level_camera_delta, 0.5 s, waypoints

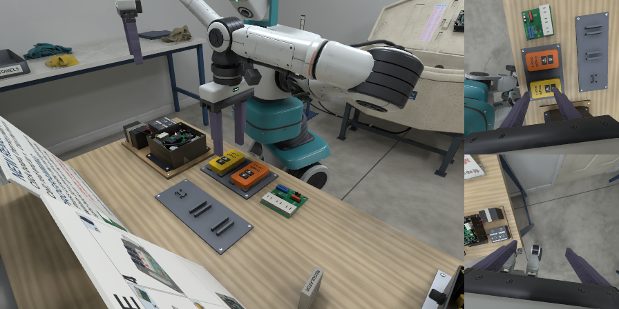R -320 216 928, 0 100 0, -40 0 92, 128. L -16 361 591, -1 100 1, -70 0 -71, 62. Base. Camera 1319, -1 55 83, 100 2 0

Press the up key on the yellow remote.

R500500500 L503523498500501499500 B500500500
